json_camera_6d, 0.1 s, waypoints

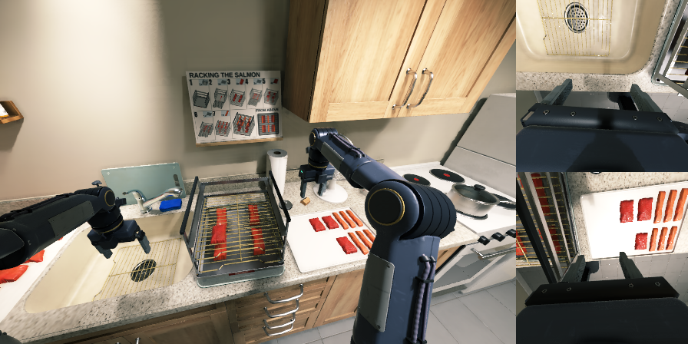R 208 82 666, 0 85 53, 98 -10 16, 64. L -433 265 573, 0 85 53, 99 -8 12, 110. Base. Head -8 32. Camera 888, 0 -85 -53
{"right": {"position": [0.208, 0.082, 0.666], "rotation": [-0.190, -0.522, 0.832, 0.982, -0.101, 0.161], "gripper": 0.064}, "left": {"position": [-0.433, 0.265, 0.573], "rotation": [-0.141, -0.526, 0.839, 0.990, -0.077, 0.118], "gripper": 0.110}, "base": [0.000, 0.000, 0.000], "head": [-0.139, 0.560]}

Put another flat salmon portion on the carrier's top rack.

{"right": {"position": [0.279, 0.134, 0.691], "rotation": [-0.142, -0.529, 0.837, 0.990, -0.077, 0.119], "gripper": 0.064}, "left": {"position": [-0.433, 0.264, 0.573], "rotation": [-0.145, -0.528, 0.837, 0.989, -0.077, 0.123], "gripper": 0.110}, "base": [0.000, 0.000, 0.000], "head": [-0.142, 0.560]}
